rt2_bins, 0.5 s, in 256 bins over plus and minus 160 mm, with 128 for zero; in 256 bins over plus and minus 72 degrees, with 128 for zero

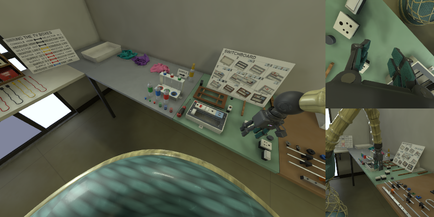R 522 -335 78, 0 1 -100, -14 99 1, 56. Base. Camera 123 24 602, 60 20 -77, 31 -95 0

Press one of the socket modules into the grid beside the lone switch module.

0 111 58 123 128 127 92 129 128 128 128
